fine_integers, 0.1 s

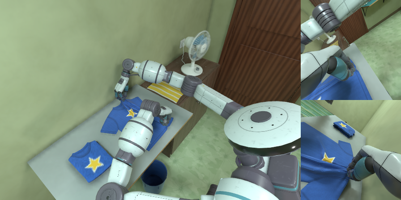R 963 -178 79, -1 1 -100, 10 100 1, 0, tips 21 48 153, 30 63 155, 5 60 153. L 592 -140 79, 0 -1 -100, 11 99 -1, 0, tips 20 -53 151, 31 -61 154, 6 -60 154. Camera 267 518 970, 40 -61 -69, -84 -54 0
96280,-17758,7857,-1505,-31321,-168,0,2136,4833,15330,3018,6296,15489,494,6028,15282,59219,-14015,7898,1698,31320,-85,0,1951,-5349,15139,3144,-6112,15374,563,-5987,15358

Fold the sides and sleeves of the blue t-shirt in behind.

96345,-17202,8241,-1511,-31314,-187,0,2493,8032,13906,2810,4122,14423,685,5291,14837,59250,-13503,8369,1715,31347,-45,0,2300,-6700,14639,2949,-5256,14971,569,-5838,15159
